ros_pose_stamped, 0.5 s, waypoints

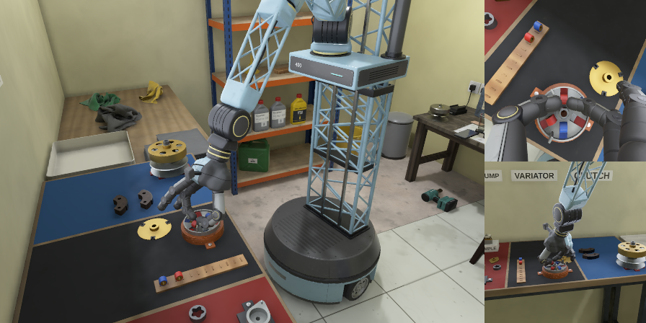R 851 315 48, 46 5 -89, 28 -96 9, 6, tips 0 -18 158, 30 100 174, 0 12 160, -30 100 174. Camera 1139 996 616, -48 -74 -47, -83 55 -2
pose: {position: {x: 0.8512, y: 0.3146, z: 0.0483}, orientation: {x: 0.960, y: 0.147, z: 0.239, w: 0.010}}
gripper: {position: 0.0065}
thumb: {thumb_x: 0.0000, thumb_y: -0.0178, thumb_z: 0.1583}
index: {index_x: 0.0303, index_y: 0.1000, index_z: 0.1738}
middle: {middle_x: 0.0000, middle_y: 0.0120, middle_z: 0.1604}
ring: {ring_x: -0.0303, ring_y: 0.0998, ring_z: 0.1739}

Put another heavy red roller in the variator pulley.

pose: {position: {x: 0.8514, y: 0.3151, z: 0.0561}, orientation: {x: 0.960, y: 0.147, z: 0.239, w: 0.010}}
gripper: {position: 0.0000}
thumb: {thumb_x: 0.0000, thumb_y: -0.0139, thumb_z: 0.1562}
middle: {middle_x: 0.0000, middle_y: 0.0061, middle_z: 0.1574}
ring: {ring_x: -0.0303, ring_y: 0.0998, ring_z: 0.1740}
